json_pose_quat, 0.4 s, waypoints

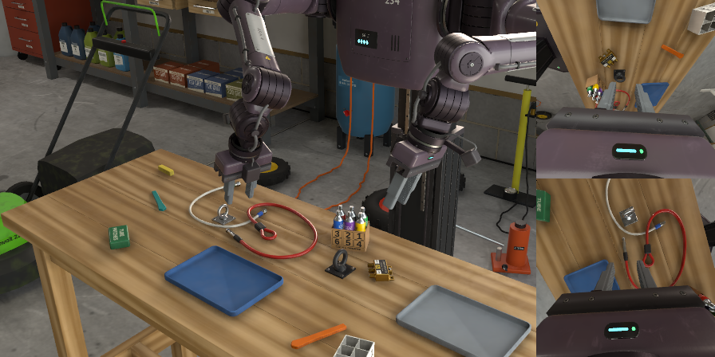R 527 -91 127, -11 -32 -94, -95 32 0, 40. L 464 261 200, 16 -31 -94, 98 -1 17, 34. Base. Camera 1419 837 778, -66 -62 -43, -67 74 -5
{"right": {"position": [0.527, -0.091, 0.127], "rotation": [0.141, 0.576, -0.799, 0.099], "gripper": 0.040}, "left": {"position": [0.464, 0.261, 0.200], "rotation": [0.171, 0.710, 0.682, -0.051], "gripper": 0.034}, "base": [0.000, 0.000, 0.000]}

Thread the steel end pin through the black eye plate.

{"right": {"position": [0.526, -0.091, 0.075]}, "left": {"position": [0.464, 0.261, 0.149]}}
